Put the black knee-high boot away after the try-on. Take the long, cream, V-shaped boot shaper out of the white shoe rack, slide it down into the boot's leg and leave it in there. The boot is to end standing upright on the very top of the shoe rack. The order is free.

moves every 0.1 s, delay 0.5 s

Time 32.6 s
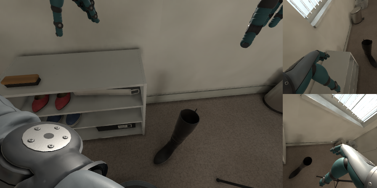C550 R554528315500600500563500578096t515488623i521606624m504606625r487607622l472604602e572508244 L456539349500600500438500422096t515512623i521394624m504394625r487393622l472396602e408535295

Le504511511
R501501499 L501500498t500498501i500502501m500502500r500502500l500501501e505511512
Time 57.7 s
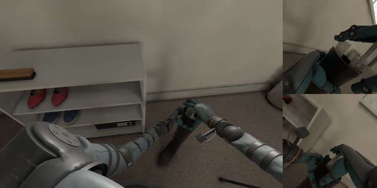C550 R561641337487591540474458587096t515488623i521606624m504606625r488607622l472604602e589575241 L567662343595531498498500400096t516518619i521393624m504395625r488397622l472399604e483614280

R510474493501503499500r499500500 L500500499500500500500t499485505i499515504
R520476486500506500500
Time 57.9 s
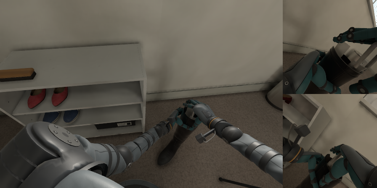C550 R561642337487591540473458587096t515488623i521606624m504606625r488607622l472604602e588576242 L567662343595531498498500400096t515518619i521392623m504395625r488397622l472399604e483614280

R532487478500509500500r501500500 Lt499484505i499517504m500504501r500504501
R540496474500510500500 L499499499t499482505
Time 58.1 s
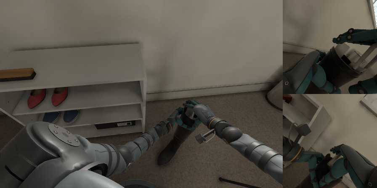C550 R561643337487591539474459587096t515488623i521606624m504606625r488607622l472604602e588576242 L567662344595531498498500400096t515519618i521392623m504396625r488398623l472399604e483614280

R543500471500511500500 L499495499
R542500471500511500500 L499489500t500480505i499518504m500505500
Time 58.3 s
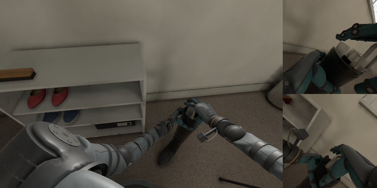C550 R562637336488591539474459587096t515488623i521606624m504606625r487607622l472604602e589574240 L567661343595531498498500400096t516518619i521393623m504396625r488398623l472399604e483614279

R540500473500511500500 L499480500t501479505
R536499476500510500500 L501474501t504478506i499519505m500506501
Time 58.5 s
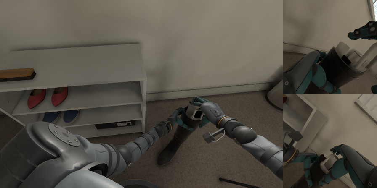C550 R568633332490591540479459589096t515488623i521606624m504606625r487607622l472604602e593574235 L567661343595531498498500400096t515519619i521393624m504396625r488398623l472399604e483614279

R530500479500508500500 L500473500
R523500484500506500500 L500476500t507478506i498521505m500508501r500506501
